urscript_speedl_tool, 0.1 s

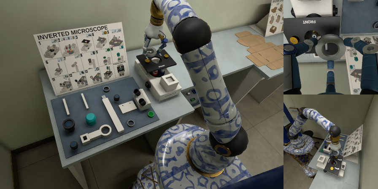R 117 535 712, -1 100 0, -100 -1 7, 64, tips 0 -41 146, 34 20 146, -34 19 146. Base. Camera 754, 11 78 62, 99 -14 0

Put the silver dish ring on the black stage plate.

speedl(in_tool([-0.107, -0.143, 0.105, 0.00, 0.00, 0.00]), a=5)
rq_move(167)
set_thumb([0.000, 0.000, 0.000])
set_index([0.000, 0.000, 0.000])
set_middle([0.000, 0.000, 0.000])
set_base([0.000, 0.000, 0.00])
